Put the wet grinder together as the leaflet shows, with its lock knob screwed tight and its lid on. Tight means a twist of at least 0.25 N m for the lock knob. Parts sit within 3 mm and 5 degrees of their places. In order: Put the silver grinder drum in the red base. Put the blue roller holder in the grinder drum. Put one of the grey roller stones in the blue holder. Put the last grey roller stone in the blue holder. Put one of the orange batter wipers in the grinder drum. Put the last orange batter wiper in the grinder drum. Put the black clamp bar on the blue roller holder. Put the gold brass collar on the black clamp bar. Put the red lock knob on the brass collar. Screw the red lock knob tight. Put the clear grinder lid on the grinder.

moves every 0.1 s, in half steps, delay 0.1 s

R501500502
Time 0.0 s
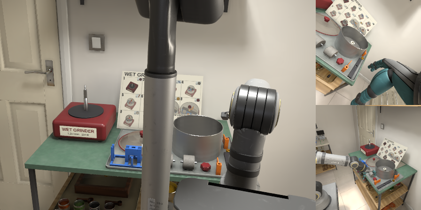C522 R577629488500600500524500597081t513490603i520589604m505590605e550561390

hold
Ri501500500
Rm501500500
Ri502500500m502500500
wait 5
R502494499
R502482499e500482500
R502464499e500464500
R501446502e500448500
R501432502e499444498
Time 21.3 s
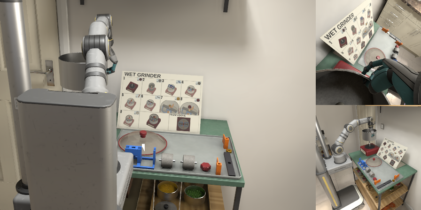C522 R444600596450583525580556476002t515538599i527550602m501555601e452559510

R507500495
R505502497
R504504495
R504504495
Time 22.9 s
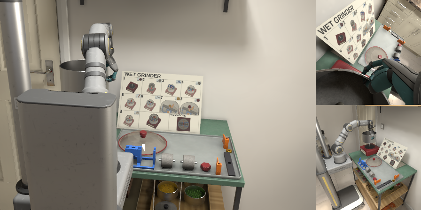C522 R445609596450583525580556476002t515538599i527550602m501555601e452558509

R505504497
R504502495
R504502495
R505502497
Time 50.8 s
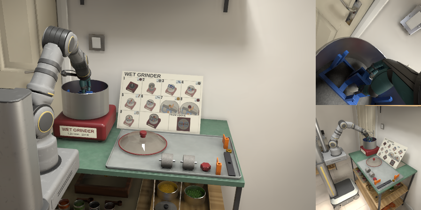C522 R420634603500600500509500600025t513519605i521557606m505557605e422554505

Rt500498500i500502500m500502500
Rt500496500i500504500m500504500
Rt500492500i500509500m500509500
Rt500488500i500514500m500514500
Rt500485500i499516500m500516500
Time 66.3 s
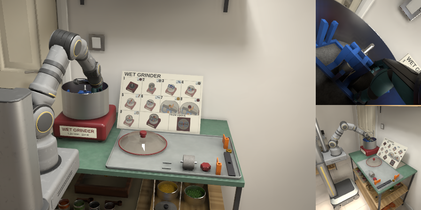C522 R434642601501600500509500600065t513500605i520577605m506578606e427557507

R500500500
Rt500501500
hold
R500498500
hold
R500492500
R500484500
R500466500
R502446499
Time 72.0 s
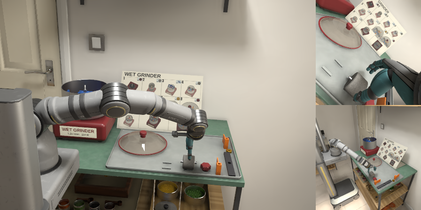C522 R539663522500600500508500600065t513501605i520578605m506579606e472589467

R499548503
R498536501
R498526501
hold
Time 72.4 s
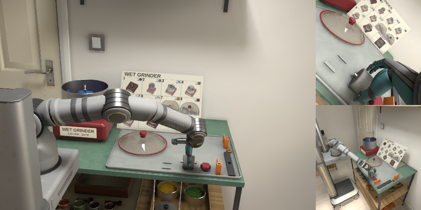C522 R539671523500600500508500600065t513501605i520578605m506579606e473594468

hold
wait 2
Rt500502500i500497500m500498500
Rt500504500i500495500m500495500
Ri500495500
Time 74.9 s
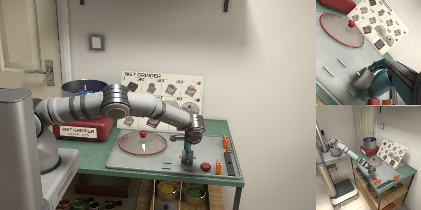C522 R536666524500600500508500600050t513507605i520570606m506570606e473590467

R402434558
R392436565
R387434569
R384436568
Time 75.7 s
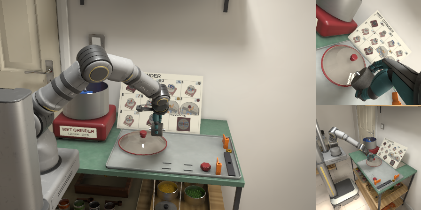C522 R502645545501600500509500600050t513507605i520570606m506570606e455559470

R384434568
R386434567
R386436567
R387436569
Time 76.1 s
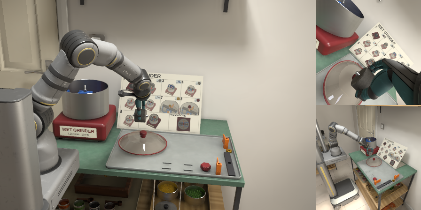C522 R486636555500600500509500600050t513507605i520570606m506570606e446552473

R385436570
R385434570
R385434570
R387434569
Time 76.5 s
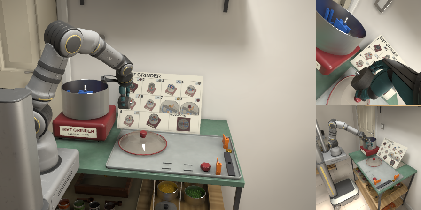C522 R468626566500600500508500600050t513507605i520570606m506570606e434547477

R386434567
R384436568
R383448569
R380462573
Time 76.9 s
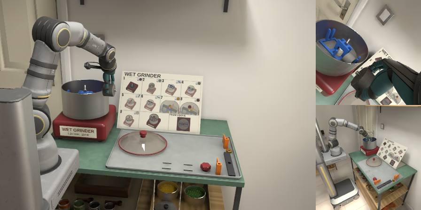C522 R450616577500600500508500600050t513507605i520570606m506570606e425544481

R377478575
R375486577
R374492575
R374496575t500522497i500488499m499489498
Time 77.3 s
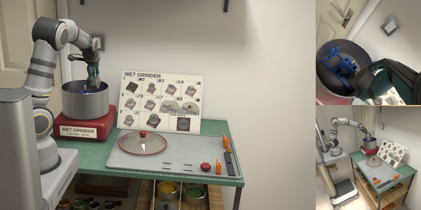C522 R430612589500600500508500600050t513507605i520570606m506570606e422545486

R381502570
R390510566
R412524552
R436538537e493524546
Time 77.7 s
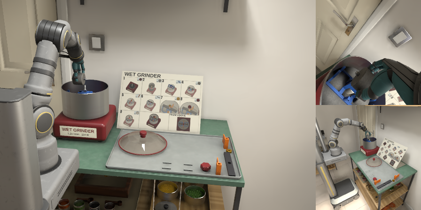C522 R412613600500600499508500600050t512507605i520570606m505570606e420548496

R463544521
R482540510
R495526503
hold
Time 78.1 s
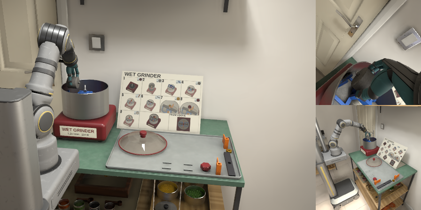C522 R405620604500600500509500600050t512507605i520570606m505570606e419552503

R500502500
hold
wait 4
R503498498
hold
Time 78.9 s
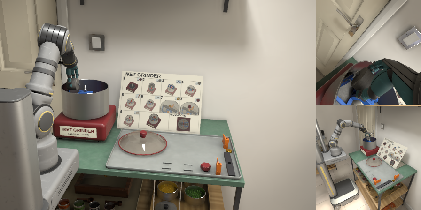C522 R405621604500600500508500600050t512507605i520570606m505570606e419552503

hold
R502496499
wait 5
R503502501501500502500
R501506502499502503500t502522497m500489498
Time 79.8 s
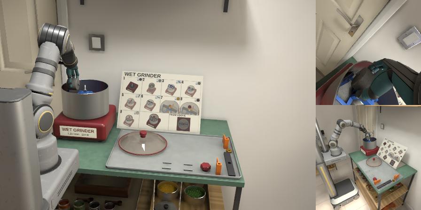C522 R405621603500600500508500600050t512507605i520570606m505570606e419552503

R501516502
R500526500
R502536499
R502544499
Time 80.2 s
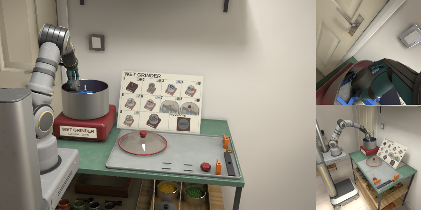C522 R405623604499600500509500600050t513507605i520570606m506570606e419552504

R502550499
R500552500
R502552499
R500550500
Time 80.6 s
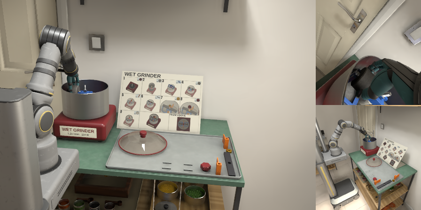C522 R405632604499600500509500600050t513507605i520570606m506570606e419554507

R500542500503498501500
R502538499
R502528499
R502520499500500500500
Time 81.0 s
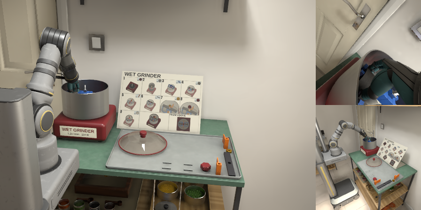C522 R405639604499600500509500600050t513507605i520570606m506570606e418556509

R500514500
R500508500
hold
R502500499
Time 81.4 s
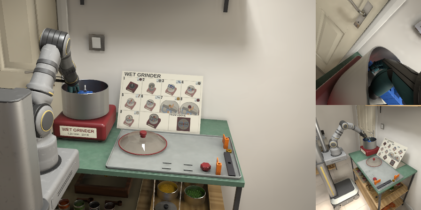C522 R405642604499600500509500600050t513507605i520570606m506570606e417557510

hold
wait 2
Rt501511499i499494499m500495499
Rt500499500i500499500m500499500
Ri500501500m500501500
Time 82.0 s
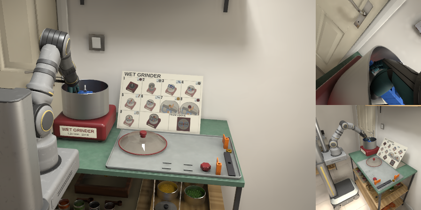C522 R405643604499600500509500600051t513506605i520570605m506570606e417557510

Rt500499500i500502500m500502500
Rt500499500i500502500m500503500
Rt500498500i500503500
Ri500502500m500502500
Rt500499500i500502500m500502500
Rt500501500
Rt500501500
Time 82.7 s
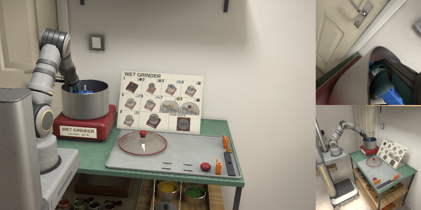C522 R405642604499600500509500600059t513504605i520575606m506575606e417557510

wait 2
R501496502
R501490502
R500476500
R502456499
R509436496
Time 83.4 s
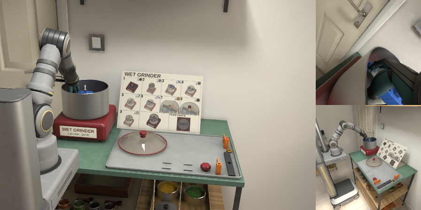C522 R405641604499600500509500600059t513504605i520575606m506575606e418556509

R524420493
R549412486500502500500
R574410478
R599420468498504501500
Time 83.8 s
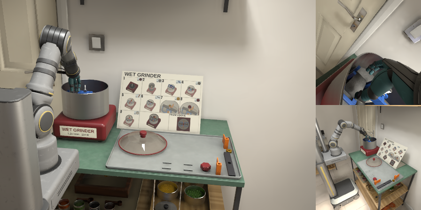C522 R408630603499600501509499600059t513504605i520575606m506575606e420553504

R616436461499508503500
R627456456499510503500
R632472452499512503500
R634486451499514503500
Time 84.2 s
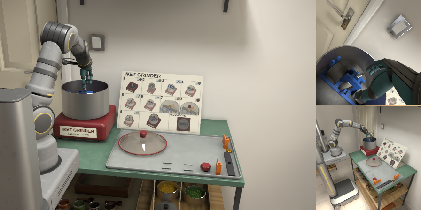C522 R425619597498600501513500599059t513504605i520575606m506575606e425549496

R634496448499518503500
R633508447499520503500e532498466
R632522445499522503500e536502471
R631534443501524504500
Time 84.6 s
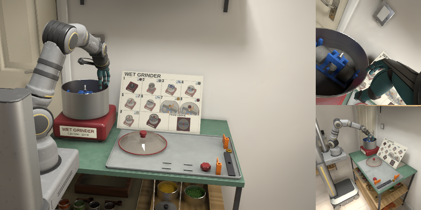C522 R446618589497600501521500598059t513504605i520575606m506575606e429548489

R628540443501526504500
R627544441501528504500
R626542439502530503500
R625544438503534505500
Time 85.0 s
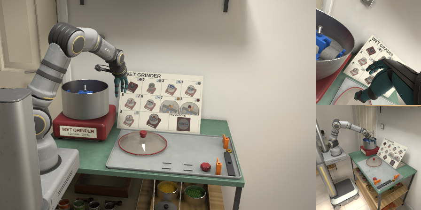C522 R466623580494600502534500594059t513504605i520575606m506575606e435549486

R624542436503536505500
R623544435503538505500
R621544433503540505500
R621544433505542507500
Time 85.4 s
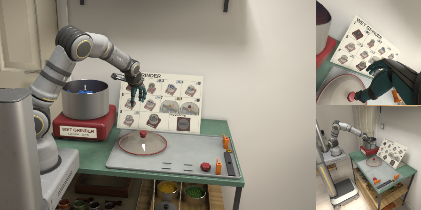C522 R486630570492600505551500586059t513504605i520575606m506575606e441551483

R622542430505544507500
R621542428505544507500
R618542425505546504500
R614544426505546504500
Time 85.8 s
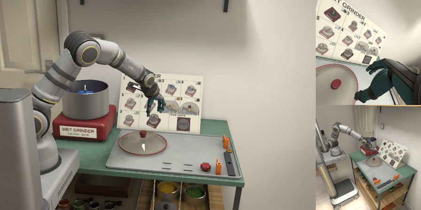C522 R505637559490599510570500572059t513504605i520575606m506575606e447555482

R613544424507548503500
R613542424508548504500
R612542423508550504500
R609542422507550503500
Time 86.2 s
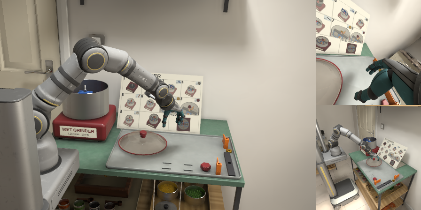C522 R523644547490598516586500552059t513504605i520575606m506575606e453560482

R608542420507548503500
R607542419507548500500
R607542416507546500500
R607542416507546500500
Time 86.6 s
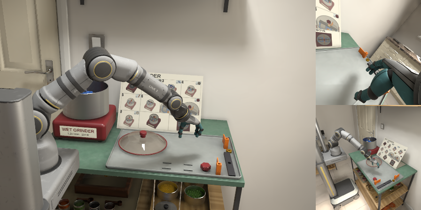C522 R541651535493597522596501527059t513504605i520575606m506575606e459567483

R603542417507542500500
R595540422507538500500
R583534430506532498500
R567528442503526498500
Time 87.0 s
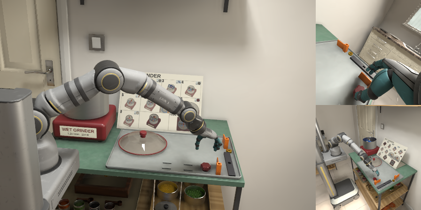C522 R559658520499596527600501502059t513504605i520575606m506575606e467580483

R551520455503518498500
R534514469502512499500
R520508484
hold
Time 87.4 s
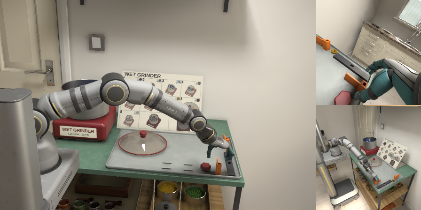C522 R567661513502596529600500492059t513504605i520575606m506575606e470585482

hold
hold
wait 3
R497498502
hold
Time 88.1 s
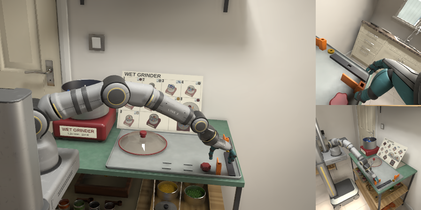C522 R568662513503596529600500491059t513504605i520575606m506575606e470587482

hold
hold
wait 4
R498512501t500505500i500495500m500494500
R497524502t500510500i500489500m500489500
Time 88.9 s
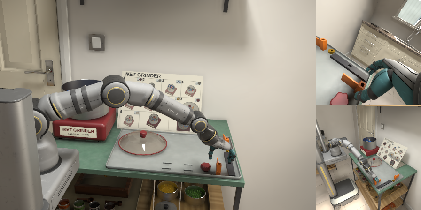C522 R568662513503596529600500491059t513504605i520575606m506575606e470587482

R497534502t500511500i500489500m500488500
R498536501t500510500i500489500
R498530501t500503500i500494500m500494500
R498524501t500503500
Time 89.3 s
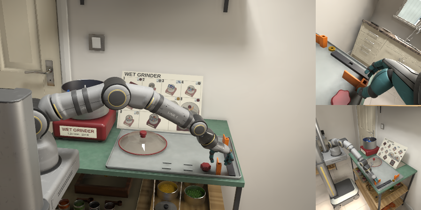C522 R567666513502596529600500491036t513515605i520563606m506563606e471589482

Rt500501500i500499500m500499500
Rt500505499i499497499m500497499
Rt500502500i500499500m500499500
R500500500t500502500
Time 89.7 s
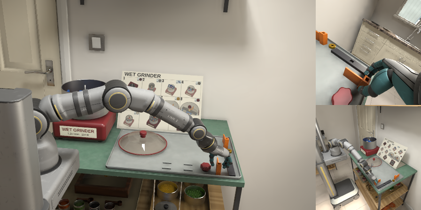C522 R567669513503596529600500491029t513517605i520559605m506560606e471591482

Ri500501500
hold
Rt500503500i500497500m500496500
Rt500505500i500495500m500494500
Rt500505500m500494500
Rt500505500i500495500m500494500
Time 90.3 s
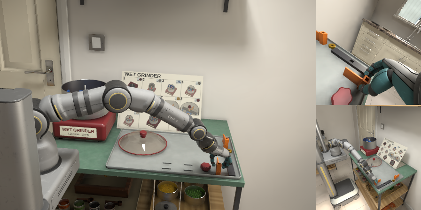C522 R567669513503596529600500491022t513521605i520556605m506556606e471591482

Rt500505500i500495500m500494500
Rt499500500i500495500m500499499
Rt500504499i500499500m499497499
Rt500510497i499497499m499495498
